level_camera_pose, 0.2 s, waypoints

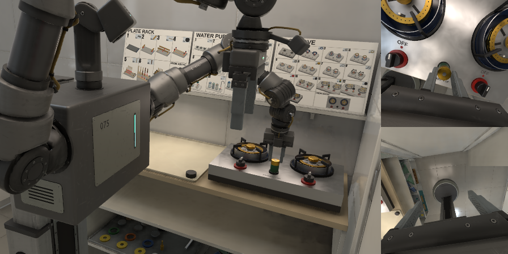R 107 152 577, 0 100 0, -33 0 -94, 110. L 366 483 1171, 6 98 16, 95 0 -31, 32. Base. Camera 631, 2 30 95, 100 -5 0
R527538394500600500467500406110 L592621543506598516595500469032 B500500500

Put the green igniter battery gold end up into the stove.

L592629543506598516595500469022
